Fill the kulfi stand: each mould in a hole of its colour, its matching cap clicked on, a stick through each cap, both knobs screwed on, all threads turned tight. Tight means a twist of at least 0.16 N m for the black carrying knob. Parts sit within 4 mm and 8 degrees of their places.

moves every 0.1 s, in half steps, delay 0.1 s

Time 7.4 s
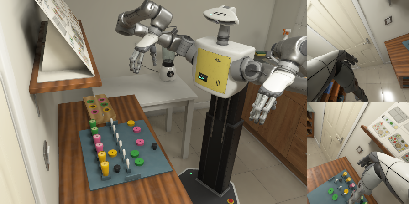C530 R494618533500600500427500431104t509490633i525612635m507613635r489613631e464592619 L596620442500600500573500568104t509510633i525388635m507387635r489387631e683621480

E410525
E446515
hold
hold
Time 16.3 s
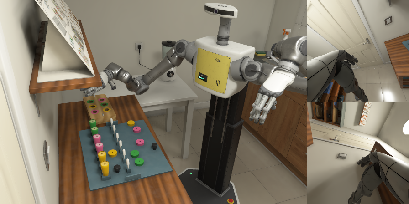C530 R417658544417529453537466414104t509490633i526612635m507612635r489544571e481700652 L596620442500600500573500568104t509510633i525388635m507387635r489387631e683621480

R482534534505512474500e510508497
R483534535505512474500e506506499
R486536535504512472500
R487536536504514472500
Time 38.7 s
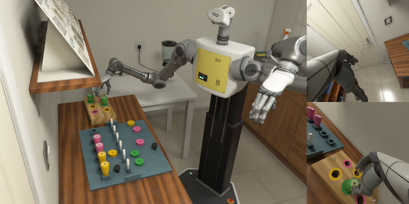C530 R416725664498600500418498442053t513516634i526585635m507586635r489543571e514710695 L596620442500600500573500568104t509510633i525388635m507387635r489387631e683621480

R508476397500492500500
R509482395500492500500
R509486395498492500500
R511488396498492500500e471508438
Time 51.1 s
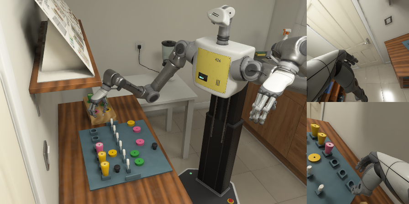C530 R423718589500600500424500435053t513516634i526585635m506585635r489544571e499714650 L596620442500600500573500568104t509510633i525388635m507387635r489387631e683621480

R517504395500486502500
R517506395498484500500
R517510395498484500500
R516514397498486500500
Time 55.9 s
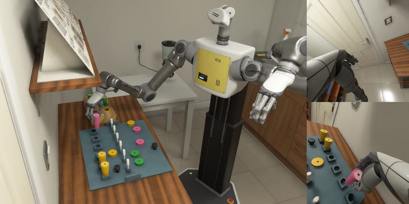C530 R419717584499600500435499424031t515527634i526575635m506574635r489546560e493710649 L596620442500600500573500568104t509510633i525388635m507387635r489387631e683621480

R473494603500508500500t501519495
R473496605500508500500t501519495
R475496605500506500500t501519495
R475500603502506500500t501519495e504492548
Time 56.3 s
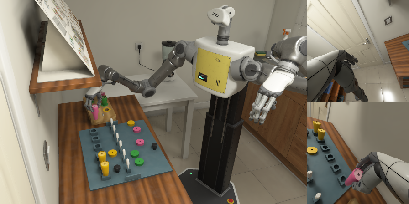C530 R413716606500600499431499428031t515527634i526575635m506574635r489546560e493709663 L596620442500600500573500568104t509510633i525388635m507387635r489387631e683621480

R475504603502506500500t501519495
R475508603500506500500t501519495
R476512599500506500500t501519495
R478520591502506500500t501519495
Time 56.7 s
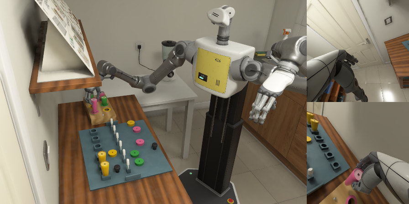C530 R407717628500600500428499431031t515527634i526575635m506574635r489546560e495707674 L596620442500600500573500568104t509510633i525388635m507387635r489387631e683621480

R483526576502506500500t501519495
R489524549t501519495
R497522524500502500500t501519495
R500512508t501519495
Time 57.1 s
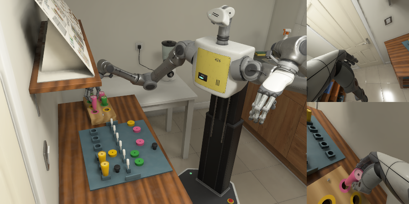C530 R403722644500600500426500433031t515527634i526575635m506574635r489546560e497706682 L596620443500600500573500568104t509510633i525388635m507387635r489387631e683621480

Rt501519495
Rt501519495
Rt501519495
R502498500t501519495
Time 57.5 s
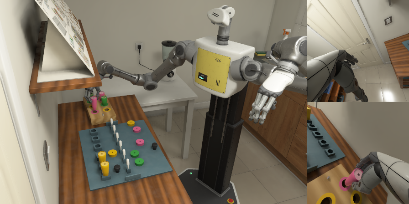C530 R403724645500600500425500434031t515527634i526575635m506574635r489546560e498706682 L596620442500600500573500568104t509510633i525388635m507387635r489387631e683621480

Rt501519495
R502498498t500519495
Rt500519495
R502498498t500519495
Rt500519495
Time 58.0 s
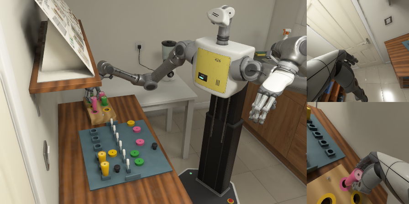C530 R403724644500600500425500434031t515527634i526575635m506574635r489546560e498707682 L596620442500600500573500568104t509510633i525388635m507387635r489387631e683621480

Rt500519495
Rt500519495
R502502502498500500500t500519495
R503510505496500501500t500519495
R503520507496500501500t500519495
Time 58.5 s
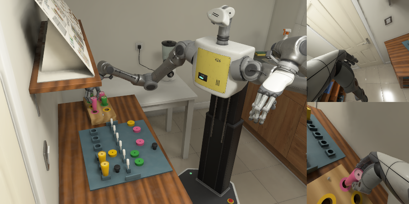C530 R403725644500600499425499434031t515527634i526575635m506574635r489546560e498707682 L596620442500600500573500568104t509510633i525388635m507387635r489387631e683621480

R501526504t500519495
R502530502t500519495e509512488
R502536500t500519495
R502536500t500519495
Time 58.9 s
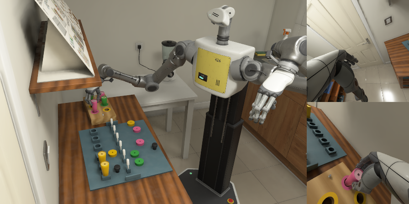C530 R403731645500600498425498434031t515527634i526575635m506574635r489546560e501709681 L596620442500600500573500568104t509510633i525388635m507387635r489387631e683621480

R502530502t500519495
R502520502t500519495
Rt500519495
Rt500519495
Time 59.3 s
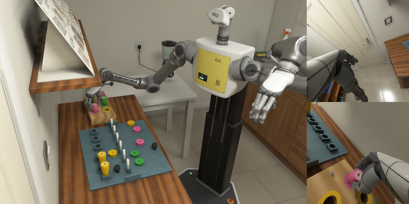C530 R403737645500600498425498433031t515527634i526575635m506574635r489546560e502710680 L596620442500600500573500568104t509510633i525388635m507387635r489387631e683621480

Rt500519495
R502498500t500519495
Rt500510498i499494499m500496499
R502496502t500501500i500499500m500499500
Rt500499500i500501500m500501500
R502496500
R502496500t500500499i500501500m500501500
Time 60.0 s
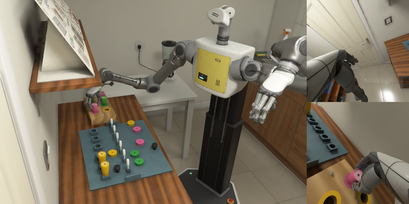C530 R403737645500600498425498434035t514525634i526576636m506575635r489546560e502710680 L596620442500600500573500568104t509510633i525388635m507387635r489387631e683621480

Ri500501500m500501500
Rt499496500i500505500m500505500r500500501
Rt499491500i500508500m500509500r500498505
R502492502r500499506
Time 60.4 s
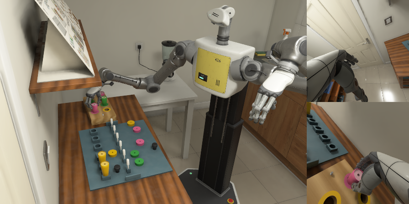C530 R403736645500600498425498434040t514523633i526580636m506579635r489546561e502710680 L596620442500600500573500568104t509510633i525388635m507387635r489387631e683621480

R502480502t499495500r500499506
R502464498r500499506
R503450495t500500501
R508446475498498500500r500499503
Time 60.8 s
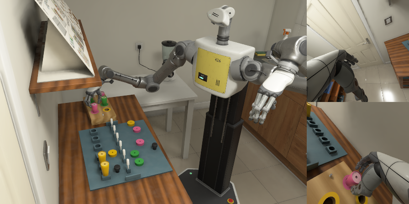C530 R404731644499600498425498434053t513516634i526585636m506585635r489544569e502710680 L596620442500600500573500568104t509510633i525388635m507387635r489387631e683621480

R516452446498496500500
R524462419500494500500r500500501
R527470404502492500500e486508450
R531476396500492500500
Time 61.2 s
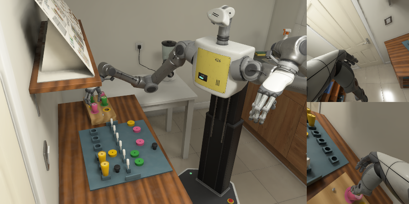C530 R408721628499600498428498431053t513516634i526585636m506585635r489544571e498709674 L596620442500600500573500568104t509510633i525388635m507387635r489387631e683621480

R531482394500492500500
R529486396500492500500
R531488396500494498500
R531490396500494498500
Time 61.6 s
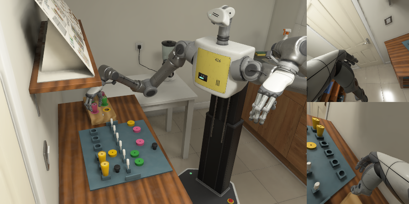C530 R413719608499600498431498427053t513516634i526585636m506585635r489544571e496711665 L596620442500600500573500568104t509510633i525388635m507387635r489387631e683621480

R529492394500492500500
R529494394500492500500
R531496396498492500500e497500428
R531496396498492502500
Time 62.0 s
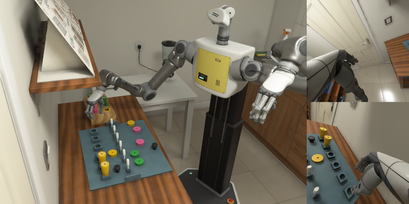C530 R419717584500600499435500424053t513516634i526585636m506585635r489544571e494711652 L596620442500600500573500568104t509510633i525388635m507387635r489387631e683621480

R531498394500492502500
R531500396500492500500
R529502396500492500500
R529504396500492500500
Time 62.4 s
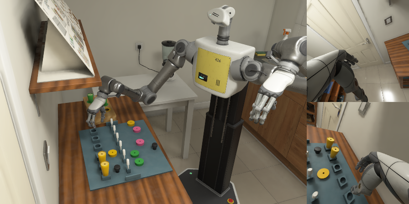C530 R426717561500600499440500420053t513516634i526585636m506585635r489544571e493710637 L596620442500600500573500568104t509510633i525388635m507387635r489387631e683621480

R531506396500494500500
R531510398498494502500
R529514398498492502500
R527520406500492500500
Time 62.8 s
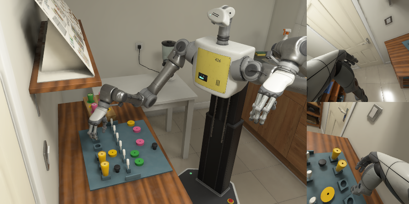C530 R433720535500600500445500417053t513516634i526585636m506585635r489544571e494706618 L596620442500600500573500568104t509510633i525388635m507387635r489387631e683621480

R525526415500494500500
R520528435498496502500e499486469
R512526466e491492494
R502520490
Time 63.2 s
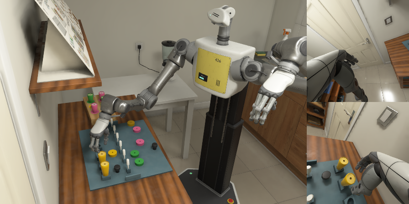C530 R437725520500600501448501415053t513516634i526585636m506585635r489544571e495703611 L596620442500600500573500568104t509510633i525388635m507387635r489387631e683621480

hold
R501502504
hold
hold
